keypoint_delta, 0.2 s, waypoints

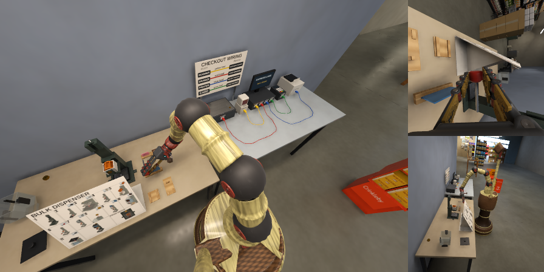R -344 805 305, -65 50 -57, -46 -86 -23, 34. Base. Camera 1717, 0 82 58, 100 0 0

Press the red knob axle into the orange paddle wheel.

R466519503460424481498477501 B500500500
